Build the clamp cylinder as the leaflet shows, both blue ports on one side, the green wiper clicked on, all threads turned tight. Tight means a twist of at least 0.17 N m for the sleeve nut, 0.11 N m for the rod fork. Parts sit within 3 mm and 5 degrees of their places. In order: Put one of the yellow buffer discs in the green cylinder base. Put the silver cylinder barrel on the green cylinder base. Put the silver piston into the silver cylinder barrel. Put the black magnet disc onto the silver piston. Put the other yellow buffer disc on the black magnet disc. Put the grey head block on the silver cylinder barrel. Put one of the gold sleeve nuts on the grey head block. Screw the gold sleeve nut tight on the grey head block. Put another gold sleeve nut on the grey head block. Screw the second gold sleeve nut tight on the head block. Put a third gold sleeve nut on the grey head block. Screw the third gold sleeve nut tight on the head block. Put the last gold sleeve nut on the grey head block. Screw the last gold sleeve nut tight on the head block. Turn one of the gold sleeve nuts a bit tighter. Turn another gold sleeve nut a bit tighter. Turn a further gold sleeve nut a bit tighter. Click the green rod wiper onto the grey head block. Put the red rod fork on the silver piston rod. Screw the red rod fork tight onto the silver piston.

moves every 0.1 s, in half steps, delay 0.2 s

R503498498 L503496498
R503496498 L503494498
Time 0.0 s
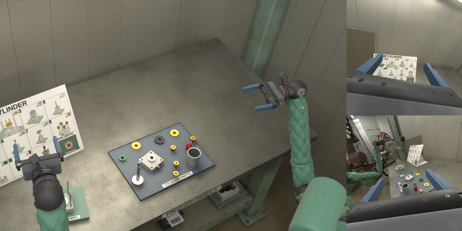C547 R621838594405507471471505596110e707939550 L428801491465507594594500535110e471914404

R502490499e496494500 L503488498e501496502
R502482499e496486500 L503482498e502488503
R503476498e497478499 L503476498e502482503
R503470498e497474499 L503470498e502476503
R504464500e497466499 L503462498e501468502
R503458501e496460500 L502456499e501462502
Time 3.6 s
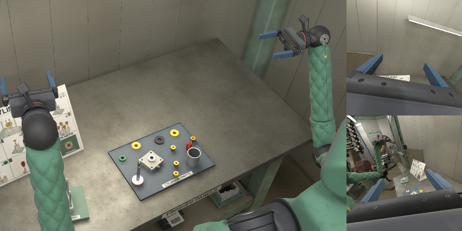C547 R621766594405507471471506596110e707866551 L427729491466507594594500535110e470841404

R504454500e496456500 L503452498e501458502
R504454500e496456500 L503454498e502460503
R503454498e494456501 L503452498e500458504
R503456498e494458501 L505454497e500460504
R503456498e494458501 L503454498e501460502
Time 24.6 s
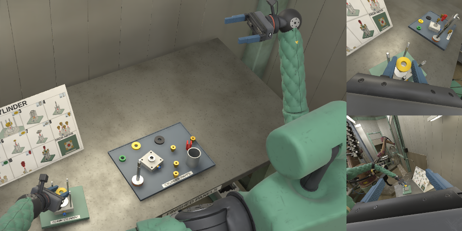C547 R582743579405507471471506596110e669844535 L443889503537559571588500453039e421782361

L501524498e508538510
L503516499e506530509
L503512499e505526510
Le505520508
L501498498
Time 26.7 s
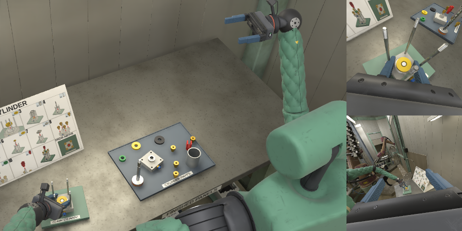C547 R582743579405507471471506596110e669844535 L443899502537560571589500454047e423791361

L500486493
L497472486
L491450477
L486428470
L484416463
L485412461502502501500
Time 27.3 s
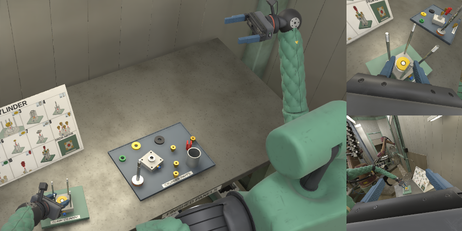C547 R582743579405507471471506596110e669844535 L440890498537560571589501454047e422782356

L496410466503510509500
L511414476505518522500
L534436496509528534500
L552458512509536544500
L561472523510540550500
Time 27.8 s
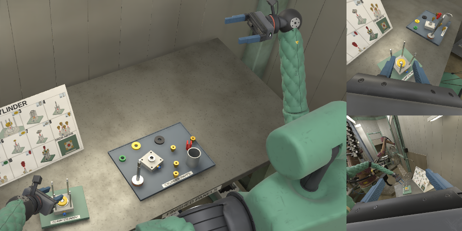C547 R582743578405507471471505596110e669844535 L440870491536562570583512446047e422763348

L559482527512540548500
L560490529512540548500
L560492529510538547500
L570496536511544553500
L580500543513552561500
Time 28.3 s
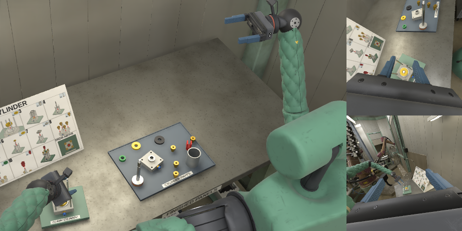C547 R582743579405507471471506596110e669844535 L455865498531571564546548425047e421769352

L591504550511560567526e496580572
L596504553508566568500
L600504556506572568500
L601506554501574568500
L603504555501578565500
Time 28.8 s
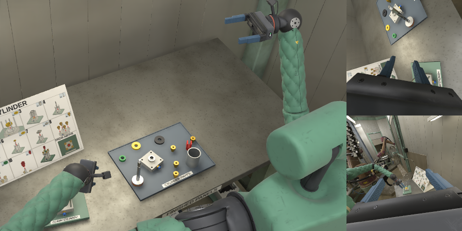C547 R582743579405507471471506596110e669844535 L480867513519581556461558429073e421788370

L605504555497580563500e517568638
L599504553495578559500e522552646
L604504556492584559500e529544657
L603504555490584556500e537534658
L604502556488586554500e545518665
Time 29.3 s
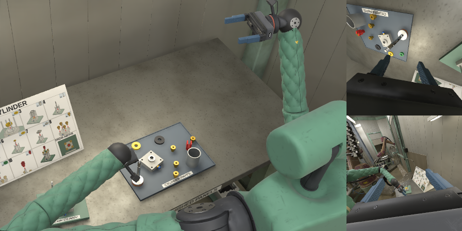C547 R582743579405507471471506596110e669844535 L504869526508589545405521475073e426804405

L599504553486586551500e550504664
L600502551482586546500e557492664
L604502553480590545500e570482667
L601502554477590542500e580474662
L602504552474590540500e588468658
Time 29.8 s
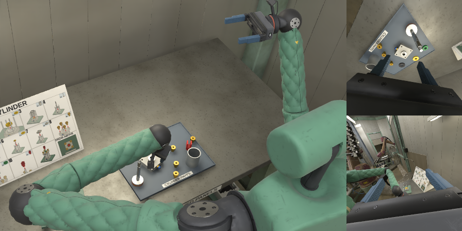C547 R582743579405507471471506596110e668844535 L531870542495595531418478553073e439804448

L602502552473590537500e598464650
L599502553472588532500e603456639
L596502551470586528500e608460623
L584508543470576524500e605472602
L570520536475564517500e594488579
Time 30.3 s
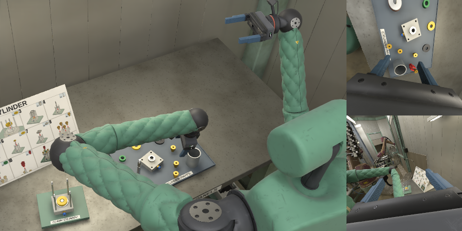C547 R582743579405507471471506596110e669844535 L558872557482597517494482598073e465793486

L544538524483544511500e571506549
L522554510492524505500e547524523
L506556502499508502500e529534507
L499546497e518528502
L499526497e513520502
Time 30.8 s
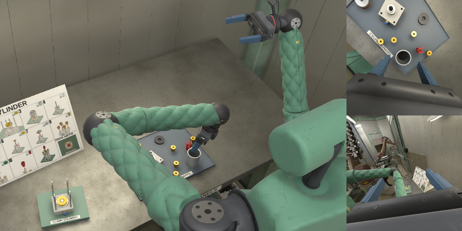C547 R582743579405507471471506596110e668844535 L571884564476597509538501593073e480794498

hold
hold
hold
L499498497
hold
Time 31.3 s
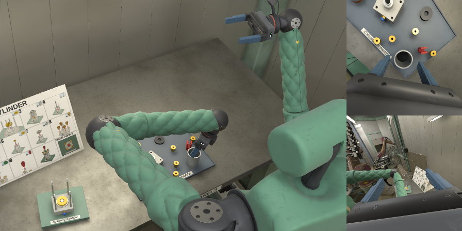C547 R583743579405507471471506596110e669844535 L571888564476596510538500593073e481796498

hold
L496498495
hold
L497498498
hold
hold
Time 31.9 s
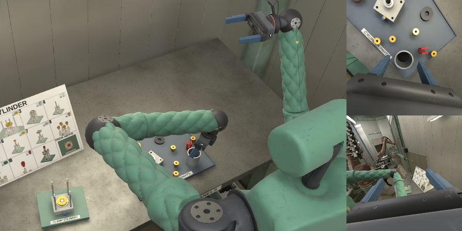C547 R582743579405507471471506596110e668844535 L571888564476597510538500593073e481796497

L499506497
L498518499
L497530498
L497536498
L499534497
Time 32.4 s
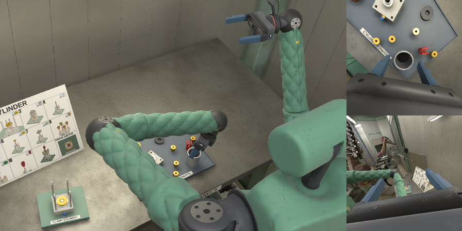C547 R582743579405507471471506596110e668844535 L571891564476597510538500593073e481798497

L499524497
L499510497
hold
hold
L499498497500500500460
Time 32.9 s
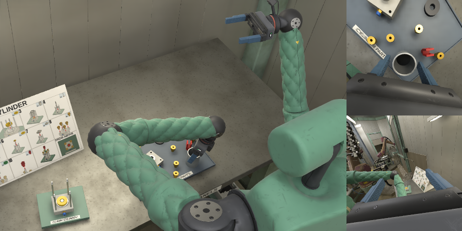C547 R582743579405507471471506596110e668844535 L570898564476597510538500593073e483801496

L499498497500500500460
L499496497500500500460
L498496499500500500490
L498496499500500500490
L499496497500500500490
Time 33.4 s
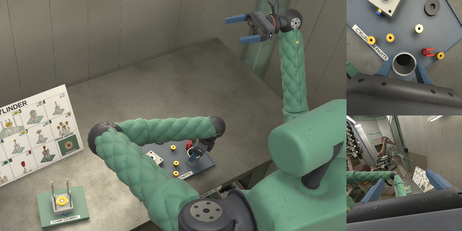C547 R582743579405507471471506596110e668844535 L570898564476597510538500593056e483801496

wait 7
L501496498
hold
hold
hold
L498482496
L498466496
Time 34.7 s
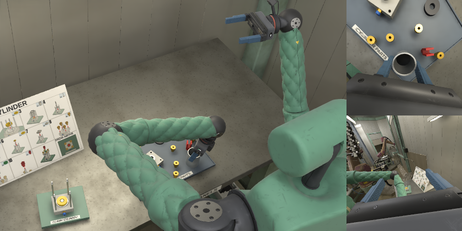C547 R582743579405507471471506596110e668844535 L571898565476597509538501593056e483801497

L493442496
L489422491500498500500e482462502
L477410487500496500500e471454497
L464410481500494500500e462456489
L452416475500492500500e451458480
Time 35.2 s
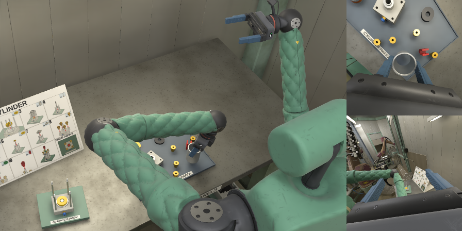C547 R582743579405507471471506596110e668844535 L569885564476597510537500593056e477793496

L441426469498492499500
L429434463498490499500
L419440459500488500500
L406448453499486502500
L400456449499484502500e428472434
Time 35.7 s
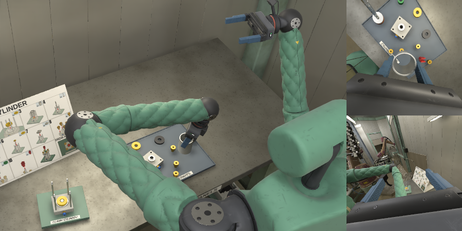C547 R582743579405507471471506596110e669844535 L554865556476597508530500596056e460782486

L394464447500484500500e428472427
L392472446500484500500
L392480446500482500500
L394484447500482500500
L390490445499484502500
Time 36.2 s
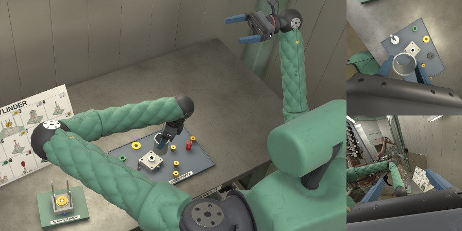C547 R582743579405507471471506596110e669844535 L526855543475597504516500599056e440775464

L393492444499484502500e448486408
L393492444500484500500e455482411
L393492444500484500500
L395492445499484502500
L392492446499482502500
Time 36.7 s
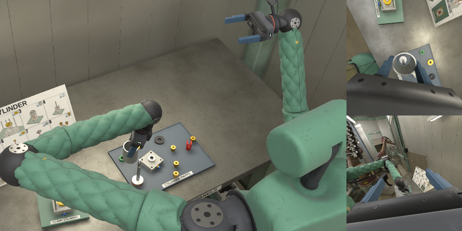C547 R582743579405507471471505596110e669844535 L497854528474597500500500600056e425771437

L396492447500482500500e475484414
L396492447500484500500
L394490447500484500500
L396492447499484502500
L400496449499484502500
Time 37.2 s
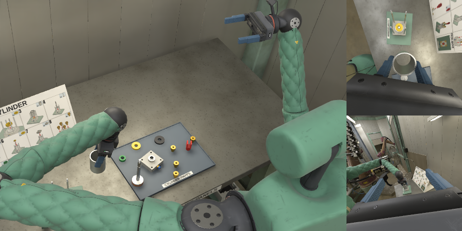C547 R582743579405507471471505596110e669844535 L468852514475597496485500599056e417767409

L406504450500484500500e494490439
L429516463500488500500
L448526473499492502500
L474530485499496502500
L490526493
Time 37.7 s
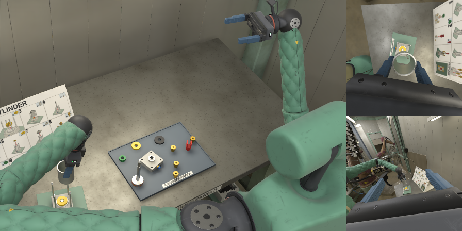C547 R582743578405507471471505596110e669844535 L443855502476597492472501596056e416765392

L499512497
hold
L504496498
hold
hold
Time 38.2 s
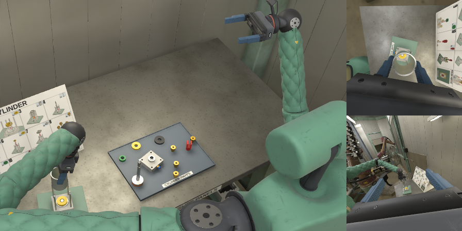C547 R582743579405507471471506596110e669844535 L441860501475597492471501596056e416766391

hold
L504496501
L507496500
hold
hold
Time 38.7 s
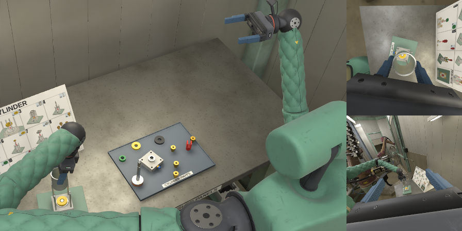C547 R582743579405507471471506596110e669844535 L441860501475597492471501596056e416766391

hold
L501508498
L502522497
L504538498502500501500
L503550499
L503560499
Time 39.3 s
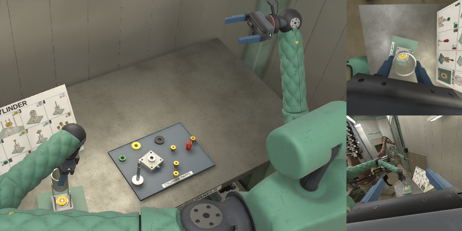C547 R582743579405507471471506596110e669844535 L441865501475597492470500596056e416768392

L503562499e504520534
L504562498
L504560498
L504550498
L501534498
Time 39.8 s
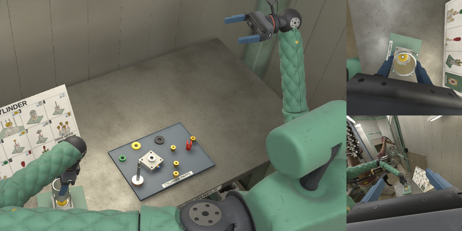C547 R582743579405507471471506596110e669844535 L441881501475597492470500596056e417773397

L501520498
L504514498
hold
hold
L503496499
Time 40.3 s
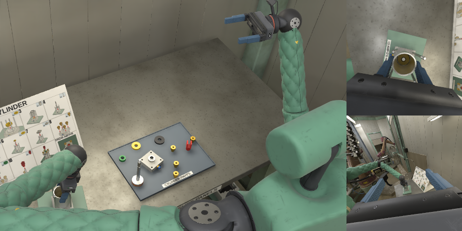C547 R582743579405507471471505596110e669844535 L441890501475597492470500596056e418776399

hold
L503496499500500500510
hold
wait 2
L501496498
hold
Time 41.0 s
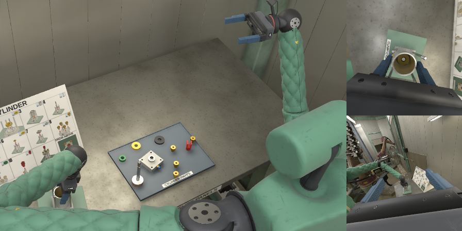C547 R582743579405507471471505596110e669844535 L441890501475597492471500596066e418776399

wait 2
L503484499
L503468499
L503442499
L506422499
L517416507502510504500e496472499
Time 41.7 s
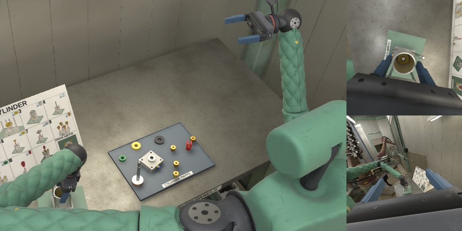C547 R582743579405507471471506596110e669844535 L441885501475597492471500596066e417774397

L537420517505524510500
L563440532508542517500
L588464545514556523466
L604486553516564527500
L609494557516568530500e512518580
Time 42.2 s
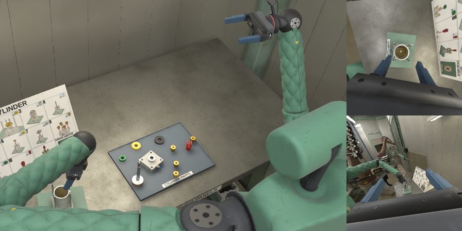C547 R582743578405507471471505596110e669844535 L451867506466594504493493600066e417770399

L609498557515570529500
L611496556516570527500
L617498555517572528500
L615496554517570528500e520520575
L615496554517568528500e524516580
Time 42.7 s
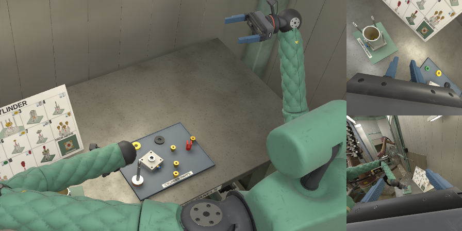C547 R582743579405507471471506596110e669844535 L480866522458580543557487581032e420775418

L612496552516566527500e526514577
L600498544515558524500e522512565
L580498535512546518500e519508551
L549508520507530512500
L525514509504514505500
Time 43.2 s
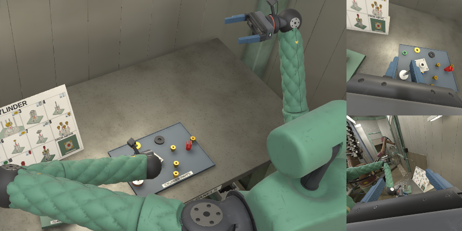C547 R582743579405507471471506596110e669844535 L508866535475563573594497535032e426778435

L509512501502504501500
hold
hold
hold
hold
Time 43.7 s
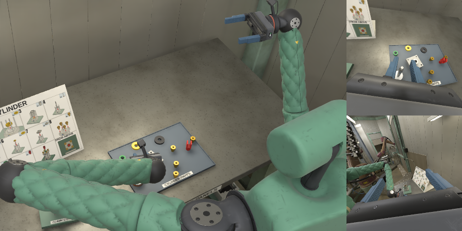C547 R582743579405507471471505596110e669844535 L513868537480560577597500525032e427780437

hold
L501496498
L499496497
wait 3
L503506499
L503516499
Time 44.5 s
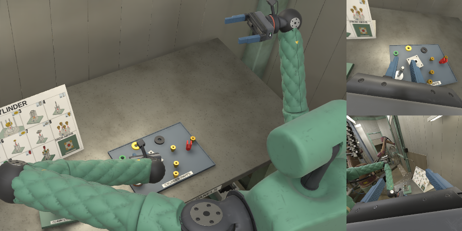C547 R582743579405507471471505596110e669844535 L512868537480560577597500525032e427780436

L504530498
L504542498
L501544498
L501536498
L502530497e508516513
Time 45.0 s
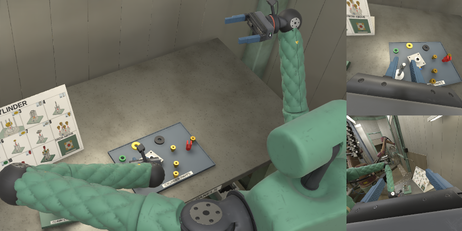C547 R582743579405507471471506596110e669844535 L513878537480560577597500525032e428785437

L503520499e507508514
L503508499
hold
hold
L501498498500502500468
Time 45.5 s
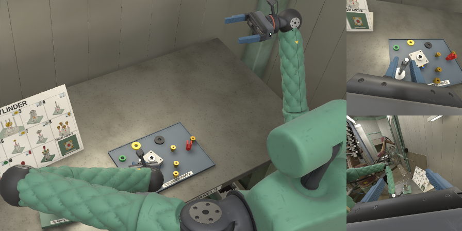C547 R582743579405507471471506596110e669844535 L513882537480560577597500525032e429788439

hold
hold
hold
hold
hold
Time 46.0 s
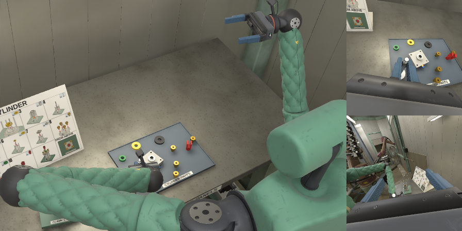C547 R582743579405507471471506596110e669844535 L513883537481560577597500524014e429787438

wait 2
L501486498500498500500
L498472496
L485450490500492500500
L468434484502486501500
L442428472502476501500
L421434460500468500500e476462453
L407438456500462500500
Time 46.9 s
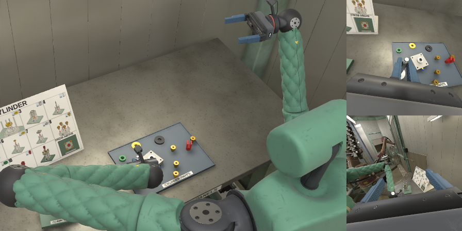C547 R582743579405507471471506596110e669844535 L507872535475560576595500532014e425781431

L404444456502460501500
L399446453502458501500
L400448452500458500500e484474444
L400446452500456500500e486472448
L403446451502458501500e491476451
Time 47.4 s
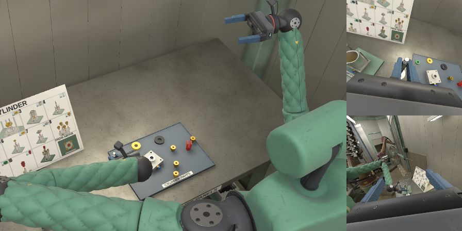C547 R582743579405507471471506596110e669844535 L481857523450561562578500563014e419773414

L401446450502458501500e492476450
L401448450500458500500e492476450
L407452451499460502500
L413458455501462503500
L427480462502468501500
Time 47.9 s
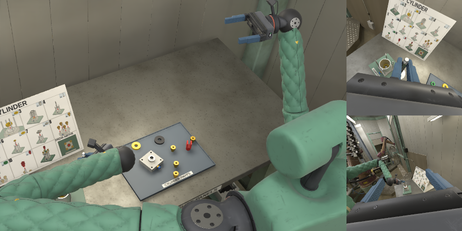C547 R582743578405507471471505596110e669844535 L452843508429561536545500589014e416766397

L445502471502474501500
L469516482500484500500
L488518492
L499510497
hold
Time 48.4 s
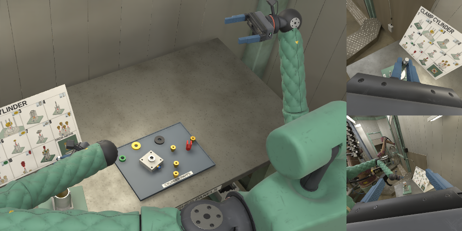C547 R582743579405507471471506596110e669844535 L439844502424561522528500596014e416766391

L504496498
hold
hold
hold
L503494499501498503500
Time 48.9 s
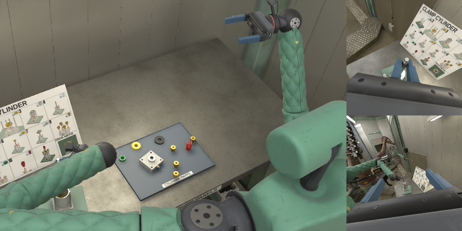C547 R582743579405507471471505596110e669844535 L439845502424561522528500596014e416766391

hold
L504496501500500500500
hold
hold
L504506498
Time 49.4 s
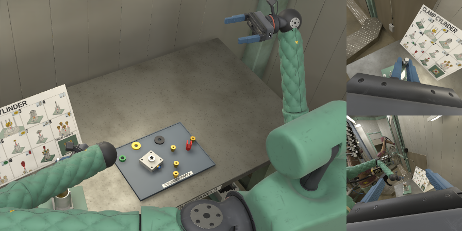C547 R582743579405507471471506596110e669844535 L439845502423561522527500596014e416766392

L504520498
L504534498e502512525
L504542498e504512531
L504538498
L504528498
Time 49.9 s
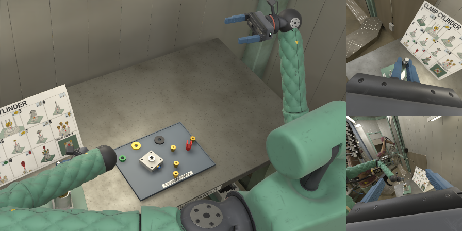C547 R582743579405507471471505596110e669844535 L439852502423561522527500596014e416768394

L504516498
L504508498
L504502498
hold
L503496499
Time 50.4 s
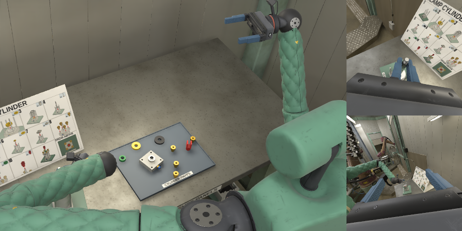C547 R582743579405507471471505596110e669844535 L439858502423561522527500596014e417770396

hold
L503498499
L503506499
L504516498
L504530498
L503540499
L503538499
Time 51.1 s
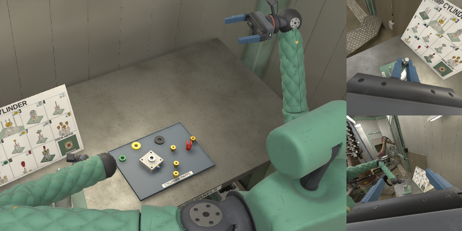C547 R582743579405507471471506596110e669844535 L440861502423560522527500596014e417772398

L504528498
L504520498
L504514498
L504506498
hold
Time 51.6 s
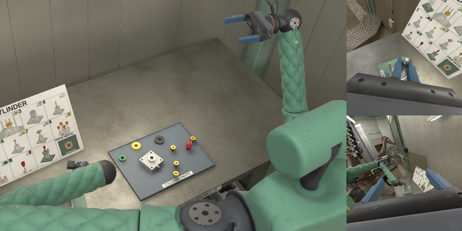C547 R582743579405507471471506596110e669844535 L439871502423561522527500596014e418776400

hold
L503496499500500500522
hold
hold
hold
